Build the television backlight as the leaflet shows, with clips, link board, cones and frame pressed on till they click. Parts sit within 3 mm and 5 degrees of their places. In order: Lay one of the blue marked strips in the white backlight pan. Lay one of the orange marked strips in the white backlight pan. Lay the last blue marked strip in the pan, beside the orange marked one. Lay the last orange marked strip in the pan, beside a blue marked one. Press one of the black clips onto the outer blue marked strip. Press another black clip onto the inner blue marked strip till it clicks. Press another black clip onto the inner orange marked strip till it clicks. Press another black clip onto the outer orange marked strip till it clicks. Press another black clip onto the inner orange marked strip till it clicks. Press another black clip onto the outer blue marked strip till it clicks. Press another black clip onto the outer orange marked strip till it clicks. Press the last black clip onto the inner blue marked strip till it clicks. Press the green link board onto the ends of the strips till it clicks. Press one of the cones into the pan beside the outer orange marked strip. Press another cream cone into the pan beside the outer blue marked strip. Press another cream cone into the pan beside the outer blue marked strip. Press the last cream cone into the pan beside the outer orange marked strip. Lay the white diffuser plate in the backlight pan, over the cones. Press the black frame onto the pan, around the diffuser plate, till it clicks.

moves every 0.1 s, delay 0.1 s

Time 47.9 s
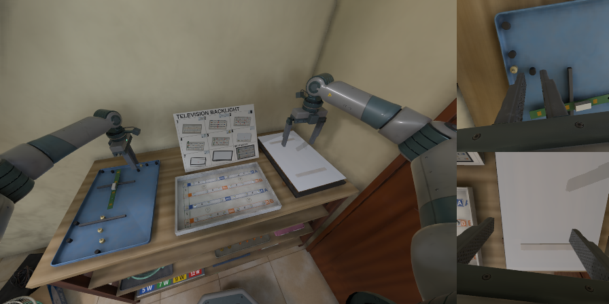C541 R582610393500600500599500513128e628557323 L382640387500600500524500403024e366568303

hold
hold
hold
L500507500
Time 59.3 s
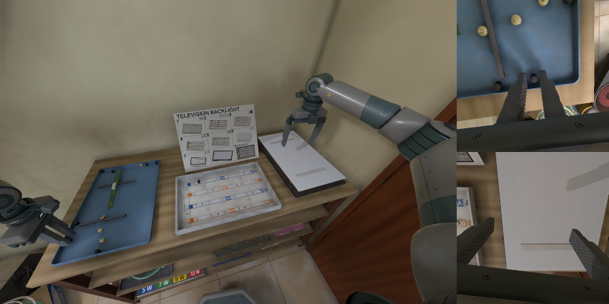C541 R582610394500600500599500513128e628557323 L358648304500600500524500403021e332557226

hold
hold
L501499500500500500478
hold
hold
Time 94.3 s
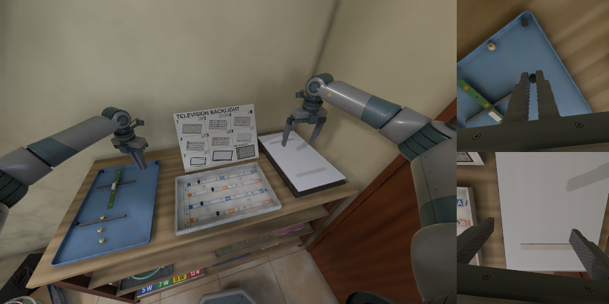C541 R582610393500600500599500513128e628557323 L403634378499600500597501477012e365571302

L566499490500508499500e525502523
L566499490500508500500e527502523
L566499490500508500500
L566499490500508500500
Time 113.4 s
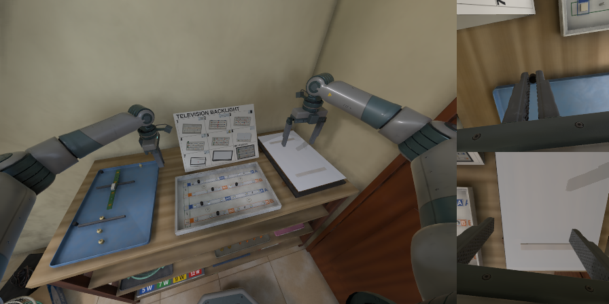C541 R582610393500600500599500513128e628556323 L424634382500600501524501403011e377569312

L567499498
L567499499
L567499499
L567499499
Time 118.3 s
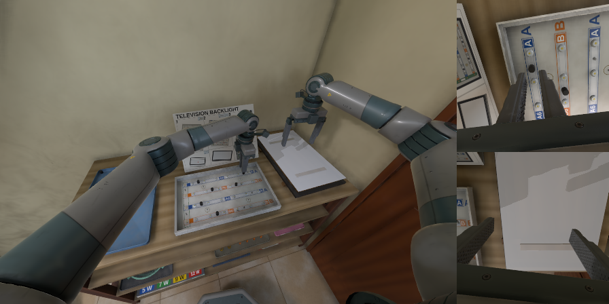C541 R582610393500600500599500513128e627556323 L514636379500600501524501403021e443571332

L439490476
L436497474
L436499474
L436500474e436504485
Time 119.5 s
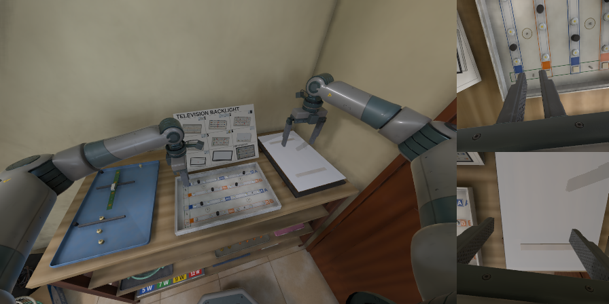C541 R582610393500600500599500513128e628557323 L449634355500600501524501403021e376574310

L436500474
L436500474e454493456
L437499475e457492454
L437499475e459489452
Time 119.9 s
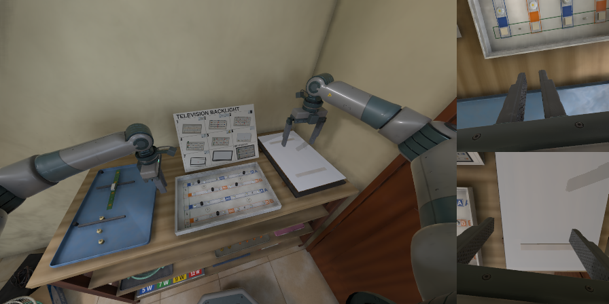C541 R582610393500600500599500513128e628556323 L429634347500600500524500403021e362572298

L437499475e463492450
L436499474e466490449
L436499474
L437499475
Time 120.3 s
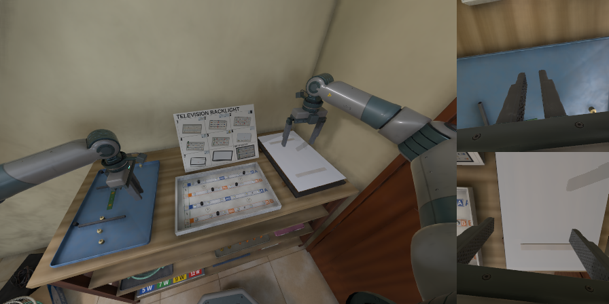C541 R582610394500600500599500513128e628557323 L407634339500600500524500403021e348569280

L437499475
L437499475
L437499475
L437499475
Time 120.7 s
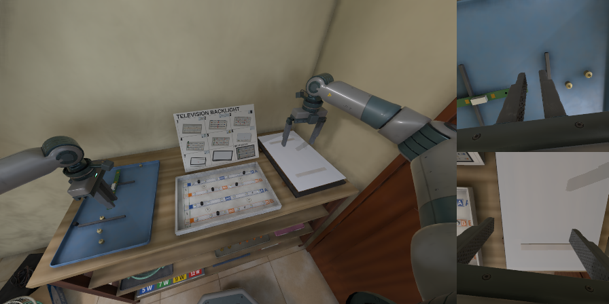C541 R582610394500600500599500513128e628557323 L384634331500600500524500403021e339565261

L437499475
L438500476
L443502477
L457511482
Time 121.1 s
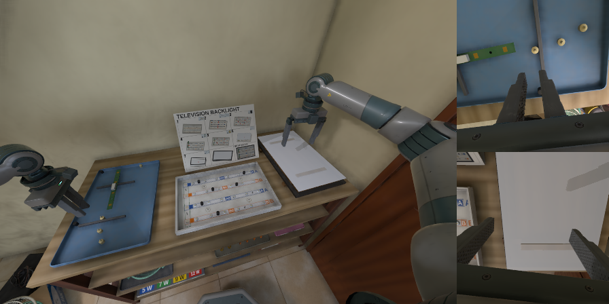C541 R582610394500600500599500513128e628557323 L362634323500600500524500403021e334561244

L473517488
L487515494
hold
hold
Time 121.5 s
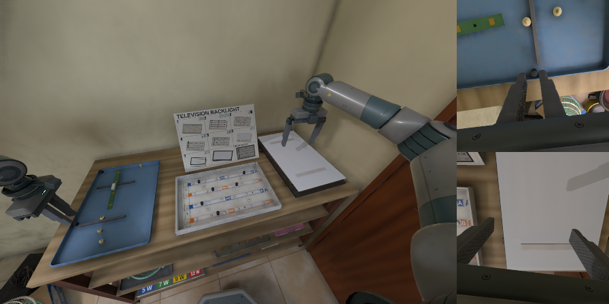C541 R582610394500600500599500513128e628557323 L352640319500600500524500403021e333560236

hold
L501499499
hold
L501500500
L502500500
L502499500
hold
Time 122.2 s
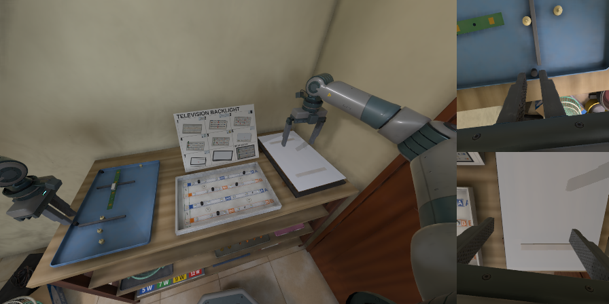C541 R582610394500600500599500513128e628557323 L352640319500600500524500403021e333560236

hold
hold
L502505500500500500478
L504511501
L504511501
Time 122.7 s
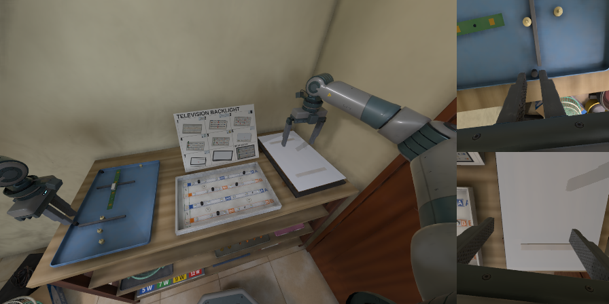C541 R582610394500600500599500513128e628557323 L353640319500600500524500403021e333560237

hold
L501502499
L501503499
L500505499
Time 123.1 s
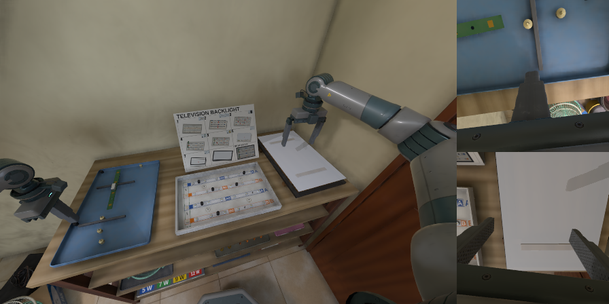C541 R582610394500600500599500513128e628557323 L354643319500600500524500403000e333562238

L500505500
L500505499
L501505499
hold
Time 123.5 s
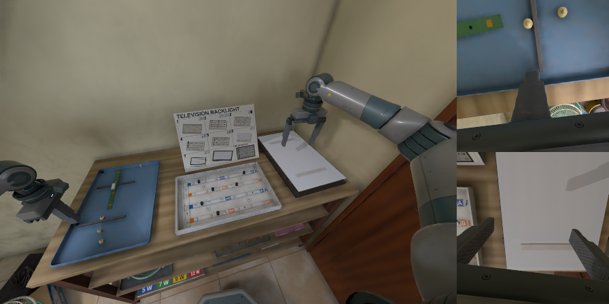C541 R582610394500600500599500513128e628557323 L354646320500600500524500403000e333562238

hold
L503500501
L505500503
L506500505
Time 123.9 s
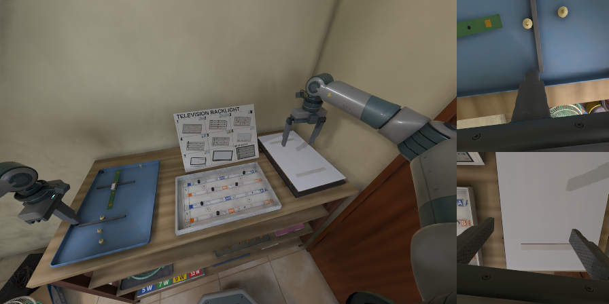C541 R582610394500600500599500513128e628557323 L354646320500600500524500403000e333563239

L506500506
L506500506
L506500506
L506500506e501499509
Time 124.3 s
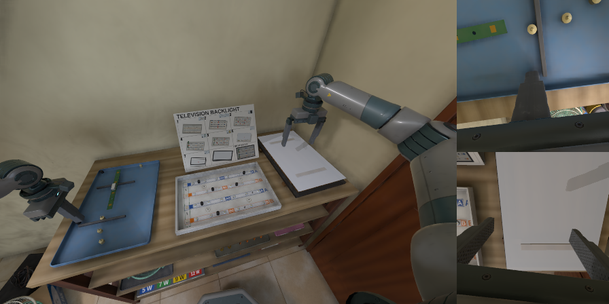C541 R582610394500600500599500513128e628557323 L356646322500600500524500403000e334563241

L507500506
L507500507
L506500506
L504501504
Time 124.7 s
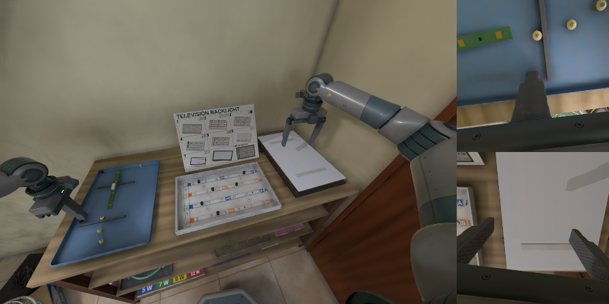C541 R582610394500600500599500513128e628557323 L358646324500600500524500403000e334563244

L501499502
L500494500
L499487499
L500482499
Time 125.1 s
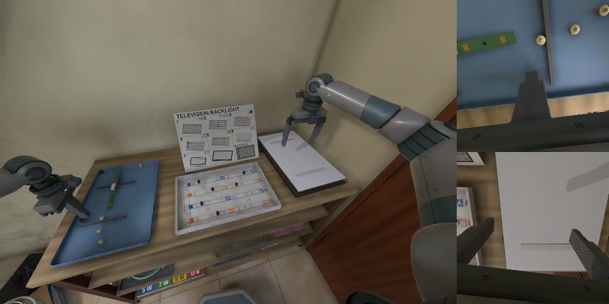C541 R582610394500600500599500513128e628557323 L359646325500600500524500403000e334563245

L500481499
L501487499
L501493499
hold
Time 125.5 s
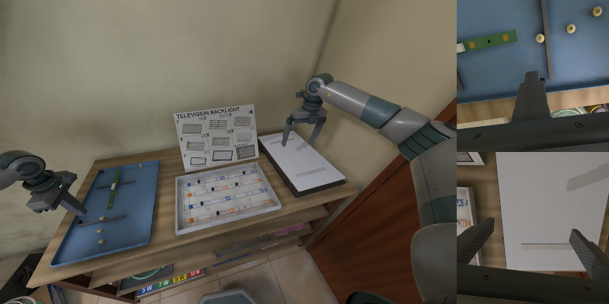C541 R582610394500600500599500513128e628557323 L359640325500600500524500403000e334562244

hold
hold
L500499499500500500523
hold
hold
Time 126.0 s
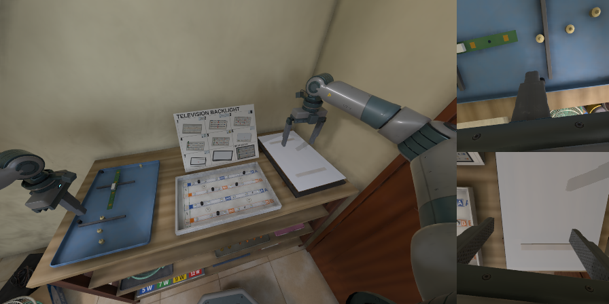C541 R582610394500600500599500513128e628557323 L359640325500600500524500403022e334562244

hold
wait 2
L499490498501500499496
L497482497501502498500
L496481496502505493500
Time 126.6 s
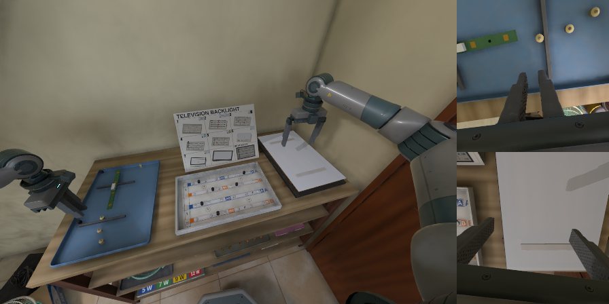C541 R582610394500600500599500513128e628557323 L358637325501600500524500403019e334561242

L498487495502508488500
L497494495503509485500
L496496495503510484500
L496498495503510483500
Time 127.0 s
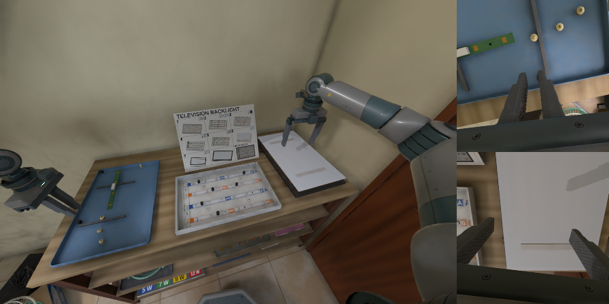C541 R582610394500600500599500513128e628557323 L357634323517599502513500401019e333559238

L497499494502510483500
L498500494501510484500
L498502495501509486500
L498509495501506490500
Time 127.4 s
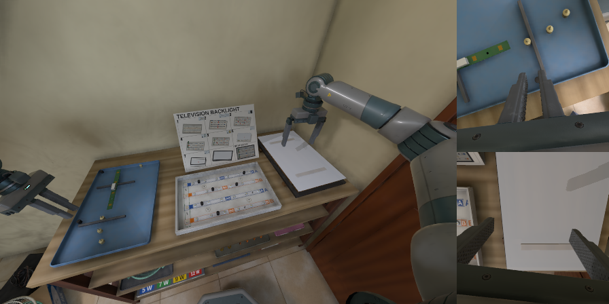C541 R582610394500600500599500513128e628557323 L356634322535594500502500400019e333560236

L497515496
L498513496
L499506498
hold
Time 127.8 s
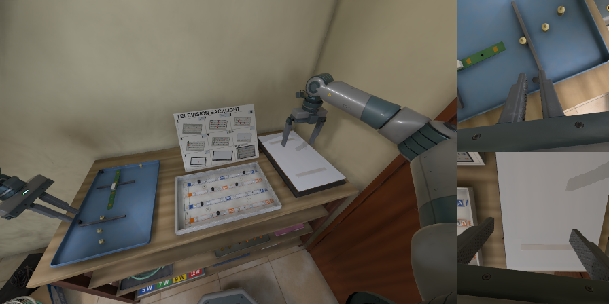C541 R582610394500600500599500513128e628557323 L355639321541591500498500400019e333561237

L500500499
hold
L501500499500501500500
L501500499500504500500
L502501499500507500500
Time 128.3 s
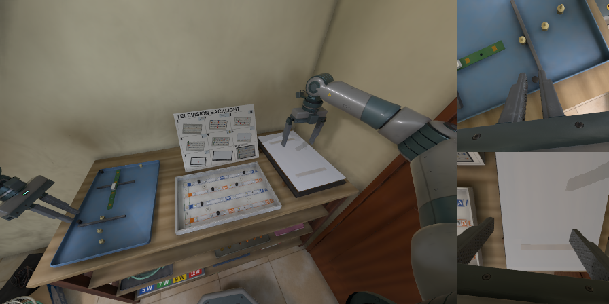C541 R582610394500600500599500513128e628557323 L355639321541591499497500400019e333562237

L502503499500509500500
L502505499500510500500
L502509498
L502513498500504501500
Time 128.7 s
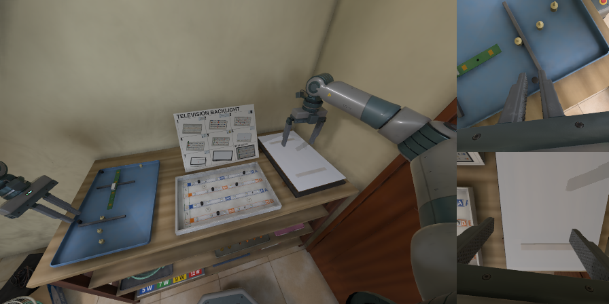C541 R582610394500600500599500513128e628557323 L355641321541591495487500401019e333563239

L501516499
L501516499
L500511499500500500500
hold
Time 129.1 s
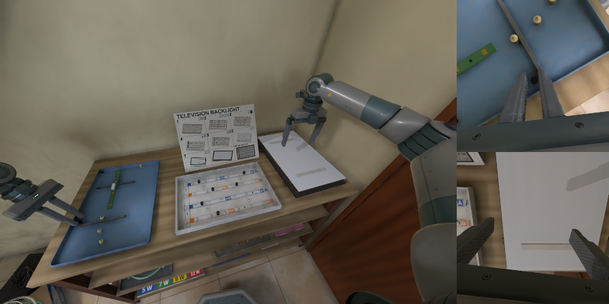C541 R582610394500600500599500513128e628557323 L355647320540591494485500401019e334565241

L501500500
hold
L501498500500500500481
hold
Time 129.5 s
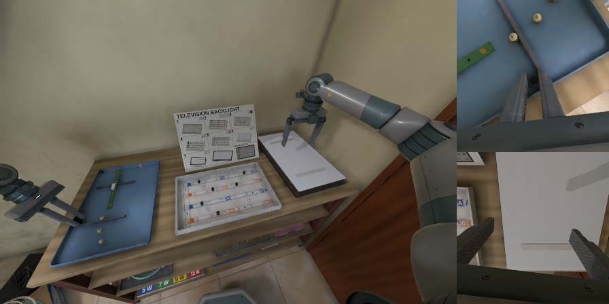C541 R582610394500600500599500513128e628557323 L355647320540591494485500401012e334565241

hold
L501499499
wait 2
L501484499
L504469500
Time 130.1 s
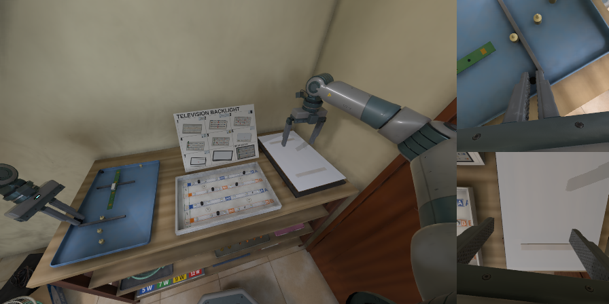C541 R582610394500600500599500513128e628557323 L355646320540591494485500401011e334565241

L518460504
L535464507e500492507
L551476511
L561489514
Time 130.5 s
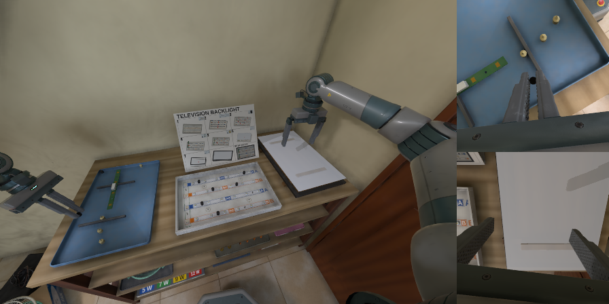C541 R582610394500600500599500513128e628557323 L365634323540592494485500401011e334562242

L566497515
L567499515
L567499513
L567499511e509508533
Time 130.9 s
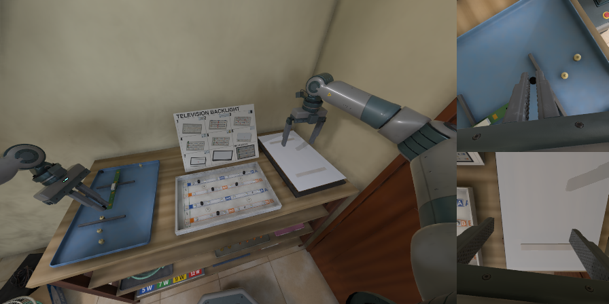C541 R582610394500600500599500513128e628557323 L388634328540592494485500401011e336565251

L568499510
L568498509
L568498507
L568499505
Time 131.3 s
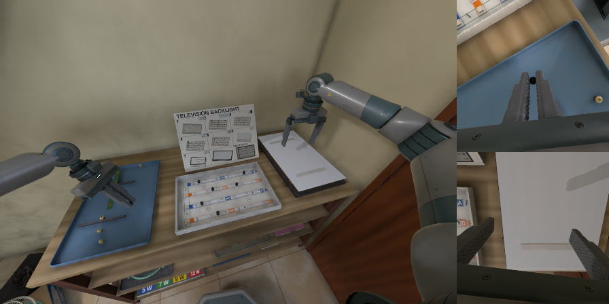C541 R582610394500600500599500513128e628557323 L412634331540592494485500401011e340568263

L568499503e519510541
L568499501e522509543
L567499501
L568499501
